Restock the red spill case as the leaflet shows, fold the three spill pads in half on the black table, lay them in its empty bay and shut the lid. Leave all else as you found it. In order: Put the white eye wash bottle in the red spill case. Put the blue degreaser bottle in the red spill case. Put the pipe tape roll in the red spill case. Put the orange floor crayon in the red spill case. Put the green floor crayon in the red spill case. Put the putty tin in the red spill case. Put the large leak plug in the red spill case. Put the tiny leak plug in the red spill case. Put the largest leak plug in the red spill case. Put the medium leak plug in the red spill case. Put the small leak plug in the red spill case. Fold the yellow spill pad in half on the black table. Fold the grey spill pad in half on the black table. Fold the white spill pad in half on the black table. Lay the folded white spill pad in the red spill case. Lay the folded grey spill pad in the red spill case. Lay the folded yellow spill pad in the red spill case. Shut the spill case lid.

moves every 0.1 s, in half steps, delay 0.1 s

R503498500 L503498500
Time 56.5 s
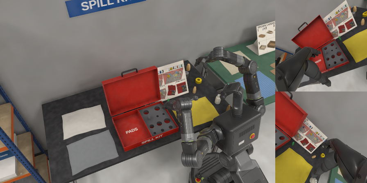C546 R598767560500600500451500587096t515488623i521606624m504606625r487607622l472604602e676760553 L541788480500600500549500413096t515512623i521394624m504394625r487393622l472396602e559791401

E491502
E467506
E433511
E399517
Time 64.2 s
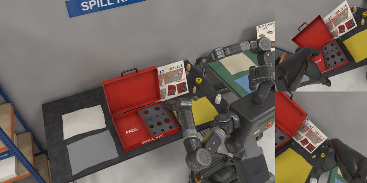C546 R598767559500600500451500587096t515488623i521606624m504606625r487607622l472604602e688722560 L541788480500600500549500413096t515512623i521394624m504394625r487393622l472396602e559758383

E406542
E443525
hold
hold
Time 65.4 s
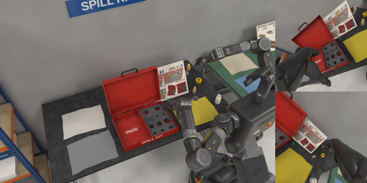C546 R598767559500600500451500587096t515488623i521606624m504606625r487601622l472603603e688722560 L541788480500600500549500413096t515512623i521394624m504394625r487393622l472396602e559758383

Rr502440459l507437484
Ri502500500r503460446l506446457
Rr501486460l503473455
Rr501498482l500497473
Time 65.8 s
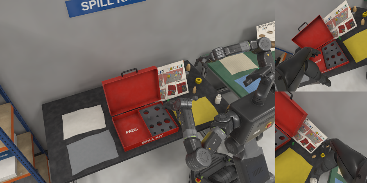C546 R598767559500600500451500587096t515488623i523605624m506606625r490540576l479538578e688722560 L541788480500600500549500413096t515512623i521394624m504394625r487393622l472396602e559758383

Rl500501490
Rl500501497
R500502500496500502500r500500499l501500498
R496506492491500505500l501501499
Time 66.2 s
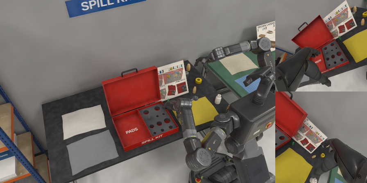C546 R598767559500600499451501587096t515488623i524605624m506606625r490540567l478539561e688722560 L541788480500600500549500413096t515512623i521394624m504394625r487393622l472396602e559758383

R492514481481500511500e503510510
R488522467470502515500l500500499e504514514
R483526456457504519500e508522519
R479526443446506523500e510530526
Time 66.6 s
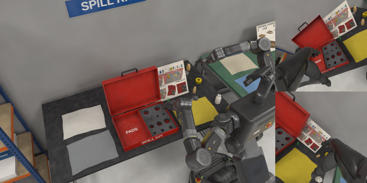C546 R596770553491598482452512587096t515488623i524605624m506606625r490540566l479539560e689724563 L541788480500600500549500413096t515512623i521394624m504394625r487393622l472396602e559758383

R478522431435510528500e514536531
R478510421424514529500e517542534
R480498415410520531500e523548536
R482480417398526529500e526558538
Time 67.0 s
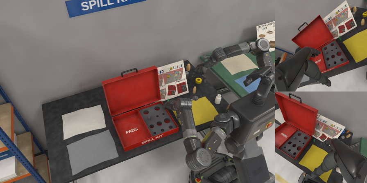C546 R590772536472575441454544577096t515488623i524605624m506606625r490540566l479539560e692732569 L541788480500600500549500413096t515512623i521394624m504394625r487393622l472396602e559758383

R485460422388532526500e532564540
R487440439379536521500e533570539
R493422461367542517500e537574537
R496412492357546510500e540580534
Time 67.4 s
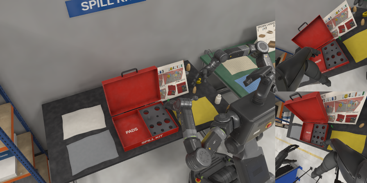C546 R587760522447510415459584535096t515488623i524605624m506606625r490540566l479539560e698744576 L541788480500600500549500413096t515512623i521394624m504394625r487393622l472396602e559758383

R502410527352546503500e542578528
R507418562344548497500
R513434597341548492500
R519464625337546486500
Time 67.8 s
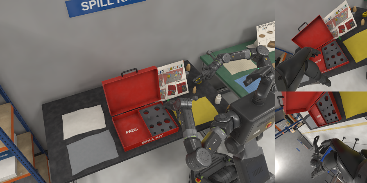C546 R586742533425446462461582459096t515488623i524605624m506606625r490540566l479539560e707759581 L541788480500600500549500413096t515512623i521394624m504394625r487393622l472396602e559758383

R527498644336546485500
R537534654337546484500
R548570652338546482500
R557604641341546482500
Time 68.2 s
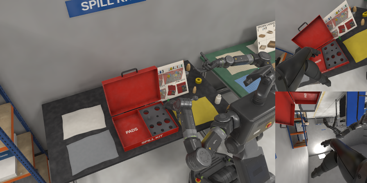C546 R590744560418454536450525417096t515488623i524605624m506606625r490540566l479539560e718773582 L541788480500600500549500413096t515512623i521394624m504394625r487393622l472396602e559758383

R567634622347546481500
R578654598355548480500
R588664569365550480500
R596664543375552478500
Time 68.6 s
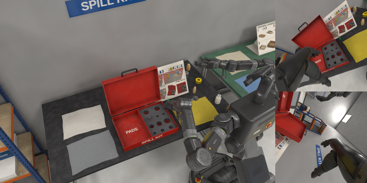C546 R604773583435524572426460446096t515488623i524605624m506606625r490540566l479539560e730785578 L541788480500600500549500413096t515512623i521394624m504394625r487393622l472396602e559758383

R599658517388552478500
R601646498397552475500
R599632481410550475500e541526477
R596616469421546474500e536524477
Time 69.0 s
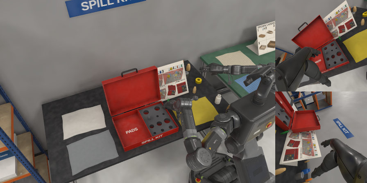C546 R626808585469584545410459515096t515488623i524605624m506606625r490540566l479539560e739791574 L541788480500600500549500413096t515512623i521394624m504394625r487393622l472396602e559758383

R589598461433542475500e532520479
R582580460443538475500e529512482
R570564463453532478500e522508485
R558548469464524481500e516506487
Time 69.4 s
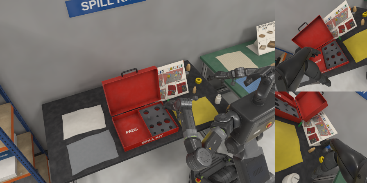C546 R643825576491599513414486549096t515488623i524605624m506606625r490540566l479539560e746794570 L541788480500600500549500413096t515512623i521394624m504394625r487393622l472396602e559758383

R543534475474518485500
R531520484483512489500
R516510492491508493500
hold
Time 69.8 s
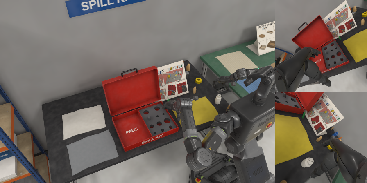C546 R650830571500600500419500558096t515488623i524605624m506606625r490540566l479539560e748795568 L541788480500600500549500413096t515512623i521394624m504394625r487393622l472396602e559758383

hold
hold
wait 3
R499500504
hold
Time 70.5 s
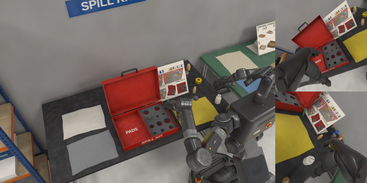C546 R650830571500600500419500559096t515488623i524605624m506606625r490540566l479539560e747795569 L541788480500600500549500413096t515512623i521394624m504394625r487393622l472396602e559758383

hold
hold
R502506501t500502501i500495501m500498500
R502514501t500507501i500489501m500492500
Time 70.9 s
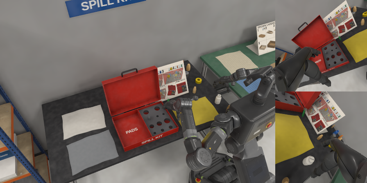C546 R650831572500600500419500559096t515488623i524604625m506606625r490540566l479539560e747795569 L541788480500600500549500413096t515512623i521394624m504394625r487393622l472396602e559758383

R502524501t500511501i500486501m500488500
R500532503t500512501i500488500m500488500
R500542503t500512500i500491500m500488500
R500550503t500506500i500496500m500494500
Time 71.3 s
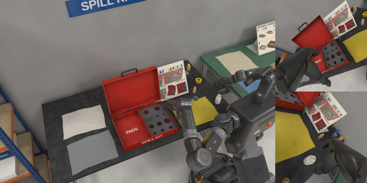C546 R650836572501600500419500559074t515501625i524588626m506592625r490540566l479539560e748797567 L541788480500600500549500413096t515512623i521394624m504394625r487393622l472396602e559758383

R500554503500498503500t500505500i500497500m500495500
R502554501t500504500m500499500
R502554501t500515500i499493500m500494500r500501498l500501498
R502552501t500502500i500499500m500499500r500501500l501500500
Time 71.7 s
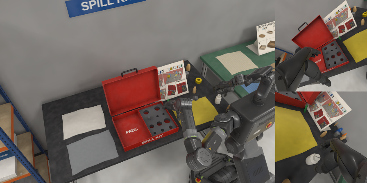C546 R650847572499600500419500558062t515509625i524585626m506587625r490540566l478539559e750801565 L541788480500600500549500413096t515512623i521394624m504394625r487393622l472396602e559758383

R499548502t500512499i500494500m500492499r500500499l500500499
R500540503t500495500i500503500m501500500r500500501l500500501
R499530502
R502522501i500504500r500500501
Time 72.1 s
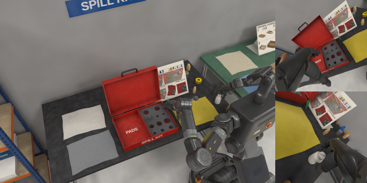C546 R650855572500600500418500558057t515512625i523584626m506584625r490540565l478539559e750804563 L541788480500600500549500413096t515512623i521394624m504394625r487393622l472396602e559758383

R500512503
hold
Rt500499500
hold
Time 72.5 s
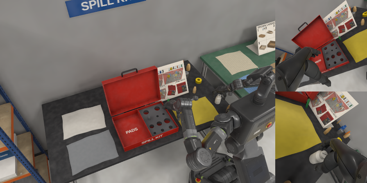C546 R650857572499600500419499558062t515509625i523585626m507585625r490540566l478539559e750805563 L541788480500600500549500413096t515512623i521394624m504394625r487393622l472396602e559758383

hold
R499500502t500506500i500495500m500494500
R499502502498502499500t500511500i500489500m500489500
R499504502t500511500i500489500m500488500
R499506502t500511500i500489500m500489500
Rt500503500i500494500m500495500
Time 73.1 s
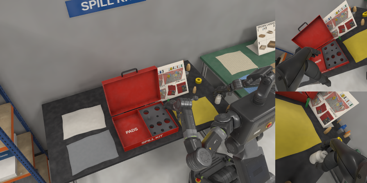C546 R650857572500600500419500559039t515519625i524573626m507573626r490540566l478539559e749806563 L541788480500600500549500413096t515512623i521394624m504394625r487393622l472396602e559758383

Rt500502499i500498499m500498499
Rt501513497i499495498m499494497r500500498l501500498
Rt502523494i499491497m499490496r500500497
Rt502525494i499489498m499488497l501500497
Rt502525494i499488498m500487497r500500497
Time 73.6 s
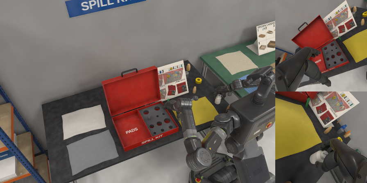C546 R650857572500600500419500559036t515521624i524572625m506572625r490540563l479539557e749806563 L541788480500600500549500413096t515512623i521394624m504394625r487393622l472396602e559758383

Rr500500497l501500498
R500500503m500487496l500500498
Rt502525493r500500497l500500498
hold
Rr500501497l500501498
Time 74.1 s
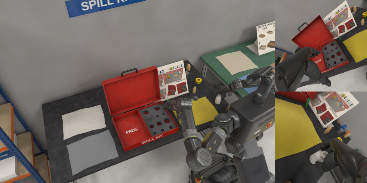C546 R650857572500600500419500559036t515521624i524571625m506572625r490540559l479540554e749806563 L541788480500600500549500413096t515512623i521394624m504394625r487393622l472396602e559758383

hold
hold
R500492503r499501498l500501498
R500480503
R500466503
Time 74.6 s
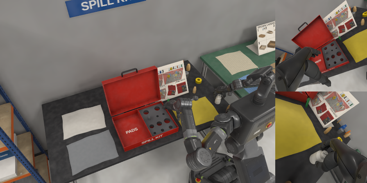C546 R650856572500600500419500559036t515521624i524571625m506572625r490541557l478541552e749805563 L541788480500600500549500413096t515512623i521394624m504394625r487393622l472396602e559758383

R499454502r500502499l500501499
R500442503
R496432505
R490432510e484472520
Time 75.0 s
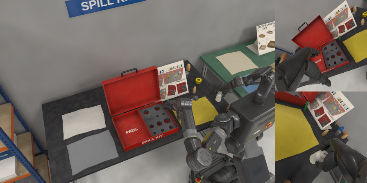C546 R650844572500600500419500559036t515521624i524571625m506572625r490543556l478542551e749802565 L541788480500600500549500413096t515512623i521394624m504394625r487393622l472396602e559758383

R479436514
R468440518
R461442523
R460442525
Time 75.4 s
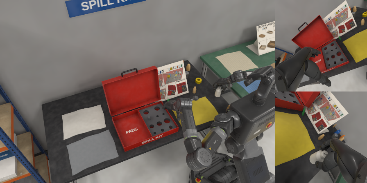C546 R644833575500600500419500559036t515521624i524571625m506572625r490543556l478542551e742798570 L541788480500600500549500413096t515512623i521394624m504394625r487393622l472396602e559758383

R460444525
R465450521t501524494
R471458518
R479466514
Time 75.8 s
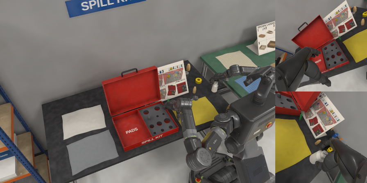C546 R637824579500600499419500559036t515521624i524571625m506572625r490543556l478542551e734796575 L541788480500600500549500413096t515512623i521394624m504394625r487393622l472396602e559758383

R484476510
R492486507
Rt501523494m500488496
hold
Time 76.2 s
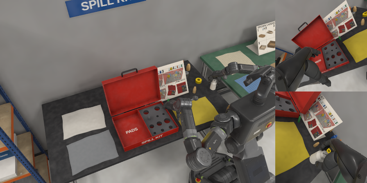C546 R635822579500600500419500559036t515520624i524571625m506572625r490543556l478542551e731795576 L541788480500600500549500413096t515512623i521394624m504394625r487393622l472396602e559758383

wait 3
R502500501
hold
Rt502522494i498489497
hold
hold
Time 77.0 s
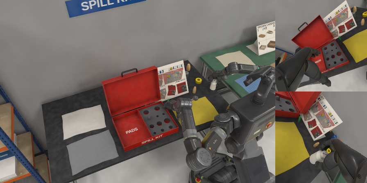C546 R636822579500600500419500559036t515520624i523571625m507572625r490543556l478542551e731795576 L541788480500600500549500413096t515512623i521394624m504394625r487393622l472396602e559758383

Rt502524494 B503503500
Rt502525493 B510513500
B519526500
Rm499487496 B528537500
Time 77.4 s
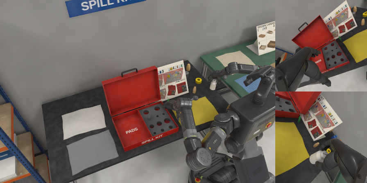C546 R631821580499600500419499559036t515520624i523571625m507572625r490543556l478542551e725795577 L537787481499600500549500413096t515512623i521394624m504394625r487393622l472396602e553758384

B532542500
B533542500
B528536500
B520526500
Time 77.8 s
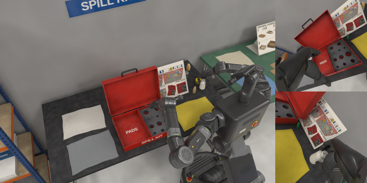C546 R606822584501600500419501559036t515521624i523571625m506572625r490543556l478542551e704795580 L511789484501600500549499413096t515512623i521394624m504394625r487393622l472396602e532758387

B509512500
B502502504
B499498514
B499499526
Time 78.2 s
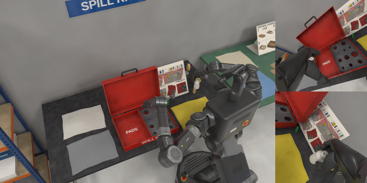C546 R604822584500600500418500557036t515521624i523571625m506572625r490543556l478542551e699795581 L510788483500600500550500414096t515512623i521394624m504394625r487393622l472396602e530758386

B500500537
B500501546
B500500555
B500500564
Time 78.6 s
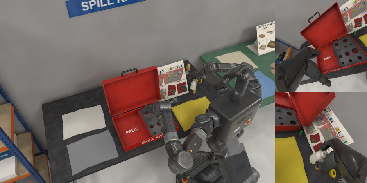C546 R589822579500600499411500546036t515521624i523571625m506572625r490543556l478542551e684795589 L509788467501600500561500421096t515512623i521394624m504394625r487393622l472396602e542758374

B500500571
B500500576
B500500579
B500500582
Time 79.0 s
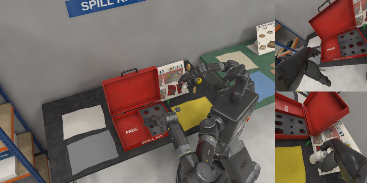C546 R570822570500600500404500529036t515521624i523571625m506572625r490543556l478542551e658795599 L513788445500600500575500433096t515512623i521394624m504394625r487393622l472396602e566758357

B500500583
B500500581
B500500578
B500500575
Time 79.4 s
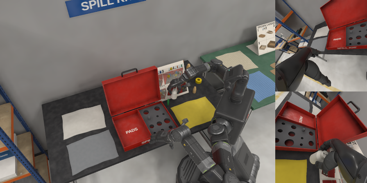C546 R547822551500600500400500503036t515521624i523571625m506572625r490543556l478542551e628795602 L525788415500600500590500456096t515512623i521394624m504394625r487393622l472396602e595758346

Rt501524493i499488497 B500500569
B500500563
B500500556
B500500546
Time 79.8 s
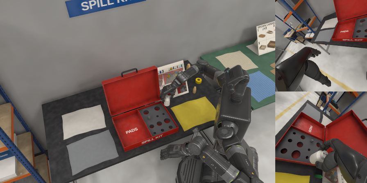C546 R534822534500600500401500484036t515521624i523571625m506572625r490543556l478542551e604795600 L537788397500600500596500473096t515512623i521394624m504394625r487393622l472396602e619758342

B500500536
B500500525
B500500514
hold
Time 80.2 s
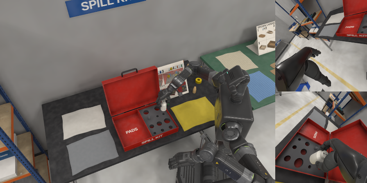C546 R530822527500600500403500476036t515521624i523571625m506572625r490543556l478542551e594795597 L544788390500600500598500481096t515512623i521394624m504394625r487393622l472396602e630758341

hold
hold
R496502508500502500500 B500500500
R495504516500506500500
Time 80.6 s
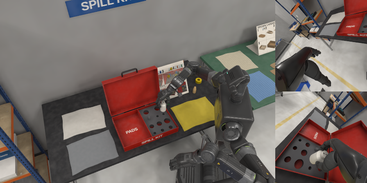C546 R529822527500600500403500477036t515521624i523571625m506572625r490543556l478542551e594795597 L544788390500600500598500481096t515512623i521394624m504394625r487393622l472396602e630758341

R491508526500510500500
R489512534500514502500
R486516545502518502500
R484518553502522502500
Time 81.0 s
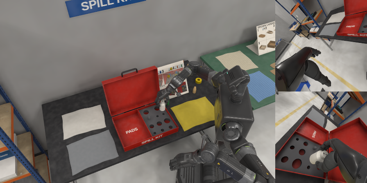C546 R527824533499600500401500485036t515521624i523571625m506572625r490543556l478542551e597796599 L544788390500600500598500481096t515512623i521394624m504394625r487393622l472396602e630758341

R482518555502524502500
R482520555502524502500
R482520557502524502500
R482522555500522502500
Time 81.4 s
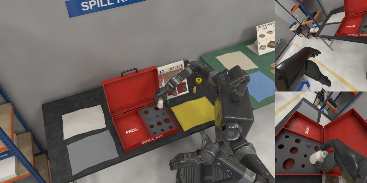C546 R524828543499600502400499501036t515521624i523571625m506572625r490543556l478542551e600797600 L544788390500600500598500481096t515512623i521394624m504394625r487393622l472396602e630758341

R482522553500522502500
R486526547502522500500
R489534534502516500500
R493544520
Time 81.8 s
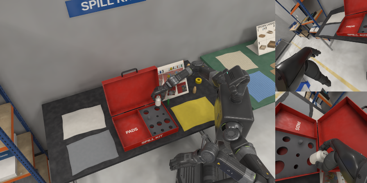C546 R521833552498600502401498514036t515521624i523571625m506572625r490543556l478542551e603798601 L544788390500600500598500481096t515512623i521394624m504394625r487393622l472396602e630758341

R496546510
R498540506
R500532502
R498524500500500502500
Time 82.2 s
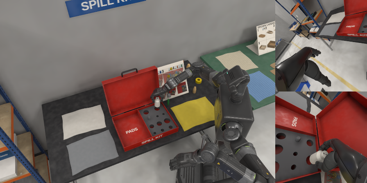C546 R520841553498600502401498515036t515521624i523571625m506572625r490543556l478542551e605801601 L544788390500600500598500481096t515512623i521394624m504394625r487393622l472396602e630758341

hold
hold
hold
hold
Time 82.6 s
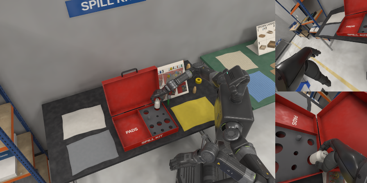C546 R520843553498600502401497515036t515521624i523571625m506572625r490543556l478542551e605802601 L544788390500600500598500481096t515512623i521394624m504394625r487393622l472396602e630758341

R500500502
R500502502t501524494m501486495
R500506502
R500510500
R500512500
R500512500e500498500
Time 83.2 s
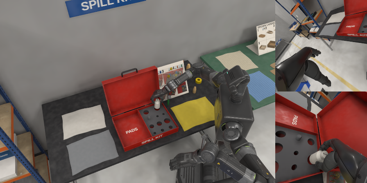C546 R520844553498600502401497515036t514520624i524571625m507572625r490543556l478542551e605803601 L544788390500600500598500481096t515512623i521394624m504394625r487393622l472396602e630758341

R498512502
R498510502
R500510502
R500510500
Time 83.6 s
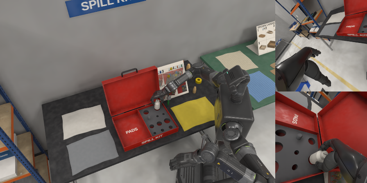C546 R520847553498600502401497515036t514520624i524571625m507572625r490543556l478542551e606803600 L544788390500600500598500481096t515512623i521394624m504394625r487393622l472396602e630758341

R500512502
R498512502
R500512502
R500510500
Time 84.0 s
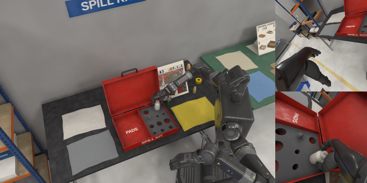C546 R520849553498600502401497515036t514520624i524571625m507572625r490543556l478542551e606803600 L544788390500600500598500481096t515512623i521394624m504394625r487393622l472396602e630758341

R500510500t503525493m499487495
R498510500
R498512500
R500512502
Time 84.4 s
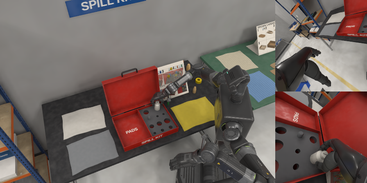C546 R520851553498600502401497515036t515520624i524571625m507572625r490543556l478542551e606804600 L544788390500600500598500481096t515512623i521394624m504394625r487393622l472396602e630758341

R500512502
R500510502
R498510500
R498510502
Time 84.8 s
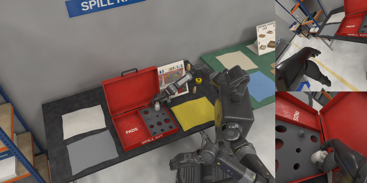C546 R520854553498600502401497515036t515520624i524571625m507572625r490543556l478542551e606805600 L544788390500600500598500481096t515512623i521394624m504394625r487393622l472396602e630758341

R500512502
R500512502
R500512500
R500498500
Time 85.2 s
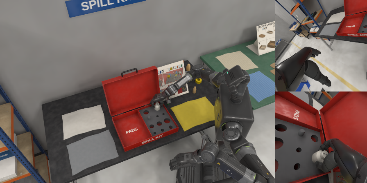C546 R520855553497600502401497515036t515520624i523571625m507572625r490543556l478542551e606806599 L544788390500600500598500481096t515512623i521394624m504394625r487393622l472396602e630758341

hold
hold
R498500502
hold
